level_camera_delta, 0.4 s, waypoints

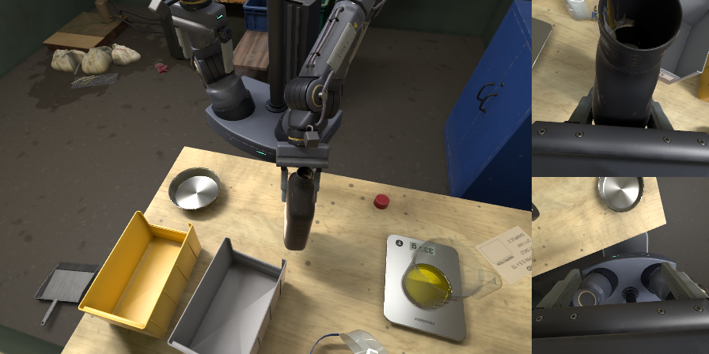R -148 385 640, 0 100 0, -84 0 54, 110. L 52 583 390, -7 80 -60, -100 -6 3, 56. Camera 770, -3 79 61, 100 4 0

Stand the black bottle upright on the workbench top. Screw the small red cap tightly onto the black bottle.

R500500500500500500500 L477559521500502495494
